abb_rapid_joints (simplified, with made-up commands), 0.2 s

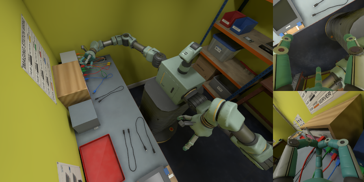R joints 90 77 -99 69 -13 66 -146, 576 -459 988, 66 75 -5, 34 -36 -87, 1, tips 0 -9 133, 6 3 129, -7 6 134. L joints 154 63 -103 114 -114 160 -101, 270 334 1126, 0 0 -100, 0 -100 0, 142, tips 0 82 147, 71 -41 147, -71 -41 147. Torso joints 222. Base. Camera 630 328 1714, -34 -45 -82, -86 49 9
T_ROB_R: MoveAbsJ [89.9,77.3,-99.0,69.5,-12.7,66.1,-146.0], v10, fine, tool0;
T_ROB_R: g_MoveTo 0.9;
T_ROB_R: Set_thumb [0.0,-8.9,132.7];
T_ROB_R: Set_index [6.0,3.0,128.8];
T_ROB_R: Set_middle [-7.2,6.3,133.7];
T_ROB_L: MoveAbsJ [154.3,63.0,-103.1,114.3,-113.7,160.1,-101.0], v10, fine, tool0;
T_ROB_L: g_MoveTo 142.1;
T_ROB_L: Set_thumb [0.0,82.0,146.6];
T_ROB_L: Set_index [71.1,-41.1,146.5];
T_ROB_L: Set_middle [-71.1,-41.0,146.5];
Set_torso [221.7];
Set_base [0.0,0.0,0.0];

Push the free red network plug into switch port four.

T_ROB_R: MoveAbsJ [94.3,77.5,-100.0,70.5,-21.7,64.2,-142.1], v100, fine, tool0;
T_ROB_R: g_MoveTo 0.0;
T_ROB_R: Set_thumb [0.0,-1.0,127.7];
T_ROB_R: Set_index [3.0,2.0,126.8];
T_ROB_R: Set_middle [2.8,-1.7,125.7];
